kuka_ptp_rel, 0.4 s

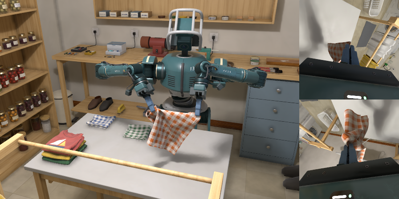R joints 104 44 -85 99 95 -60 -32, 552 -93 1089, 47 50 -72, -87 14 -47, 3. L joints 105 32 -81 97 75 -88 -31, 557 111 1087, 55 -5 -83, 83 -7 55, 2. Torso joints 330. Base. Camera 1687 145 1661, -89 -20 -41, -21 98 -2

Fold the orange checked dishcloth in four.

R: PTP_REL {A1 3.43, A2 2.60, A3 0.64, A4 1.96, A5 3.43, A6 -1.36, A7 -0.45}
R: GRIP(5.1)
L: PTP_REL {A1 2.83, A2 -0.53, A3 2.00, A4 1.93, A5 1.90, A6 -4.10, A7 5.99}
